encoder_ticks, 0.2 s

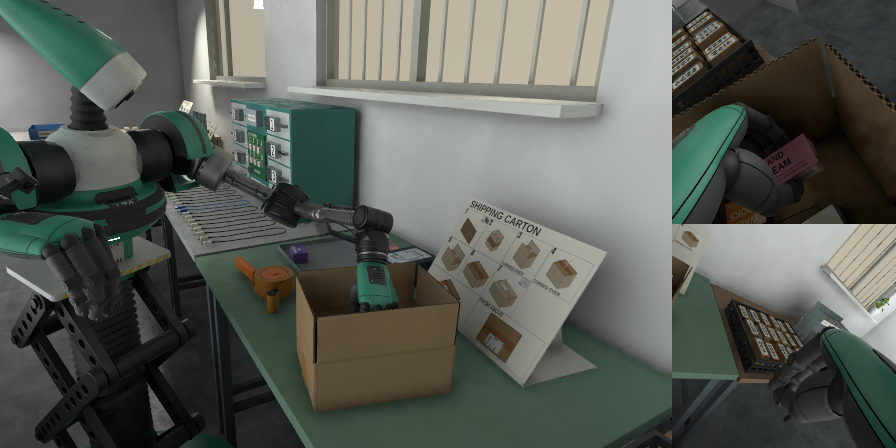R joints 40 100 -25 127 90 -31 14, 489 -271 325, 38 18 -91, 82 39 42, 0, tips 13 43 123, 22 50 125, 3 50 126, -13 51 122, -27 53 109. L joints 61 30 -45 71 75 -71 -16, 604 122 112, -18 -13 -98, -71 70 4, 31, tips 15 -24 124, 21 -70 125, 4 -70 125, -12 -68 122, -27 -68 110. Torso joints 254. Base. Camera 957 -528 574, -50 81 -31, 85 53 1
2508,3186,1759,3493,3073,1698,2202,0,13,43,123,22,50,125,3,50,126,-13,51,122,-27,53,109,2747,2387,1534,2854,2898,1236,1860,31,15,-24,124,21,-70,125,4,-70,125,-12,-68,122,-27,-68,110,254,0,0,2048

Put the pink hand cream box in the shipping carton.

2507,3185,1759,3493,3073,1698,2202,0,14,44,122,22,48,124,3,49,125,-12,51,121,-27,53,109,2708,2372,1526,2816,2889,1289,1819,17,15,-40,120,21,-61,123,4,-67,124,-12,-65,121,-27,-68,110,254,0,0,2048
